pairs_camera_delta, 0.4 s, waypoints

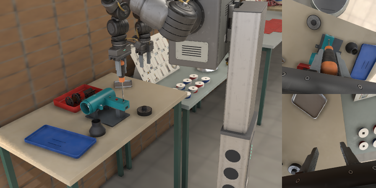R 24 -172 1802, 4 90 43, 60 -37 71, 56. L -88 -100 1451, 5 90 43, -52 39 -76, 29. Base. Camera 791, -4 -90 -44

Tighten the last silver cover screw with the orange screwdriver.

R: position x=+0 y=+0 z=+0 rotation rx=+0.0 ry=+0.0 rz=+0.0 | L: position x=+0 y=-5 z=-2 rotation rx=-0.8 ry=-24.3 rz=-11.8 grip=-29 | base forward=+0 left=+0 turn_left=+0.0
